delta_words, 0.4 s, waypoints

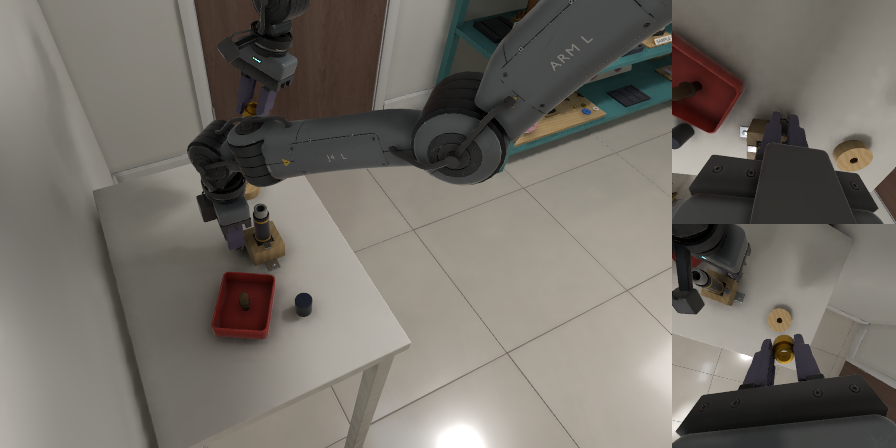R -120 538 704, -27 96 -11, -84 -18 52, 29. L -145 688 532, 0 100 0, -42 0 91, 13. Base. Camera 726, 4 77 64, 100 -6 0

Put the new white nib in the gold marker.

R close 29 L left 3 up 72 near 2 close 3 B500500500
